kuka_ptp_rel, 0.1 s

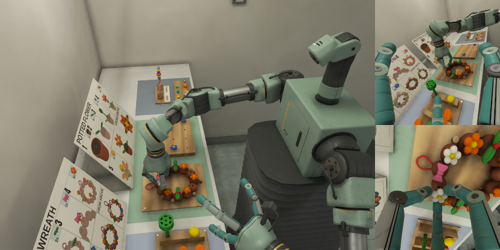R joints 83 2 -72 65 121 -129 -62, 569 25 76, 0 0 -100, -98 20 0, 23, tips 0 -19 146, 18 9 147, -16 9 147. L joints 12 51 31 124 -86 80 -125, 407 291 294, 52 -85 -7, -82 -52 23, 142, tips 0 82 147, 71 -41 147, -71 -41 147. Torso joints 253. Base. Camera 515 683 871, -6 -77 -63, -100 9 -1

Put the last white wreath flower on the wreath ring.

R: PTP_REL {A1 -0.23, A2 0.01, A3 0.03, A4 0.01, A5 -0.30, A6 0.15, A7 -0.14}
R: GRIP(7.9)
